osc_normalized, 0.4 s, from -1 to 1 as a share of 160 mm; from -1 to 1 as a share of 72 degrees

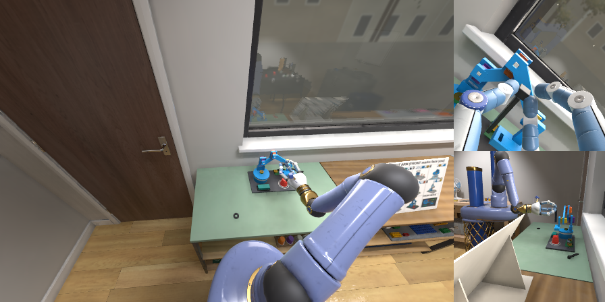R 558 -215 1026, 99 16 3, 15 -97 21, 14, tips 0 -23 150, 14 8 147, -4 4 144. Base. Camera 24 144 1624, 75 -6 -66, -8 -100 0

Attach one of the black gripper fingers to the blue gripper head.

[0.077, -0.180, -0.010, 0.046, 0.000, 0.001, 1.00, 0.000, 0.000, 0.000, 0.000, 0.000, 0.000, 0.000, 0.000, 0.000, 0.000, 0.000, 0.000]
